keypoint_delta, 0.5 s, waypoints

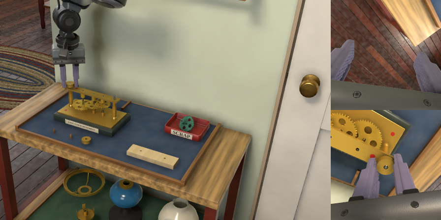R -262 596 1186, 0 100 0, -97 0 -25, 26. L -516 506 1271, 14 99 -7, 30 -11 -95, 94. Base. Camera 723, 3 50 87, 100 -6 0

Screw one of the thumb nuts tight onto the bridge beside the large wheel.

R500500500472500477528500523 L500500500 B500500500
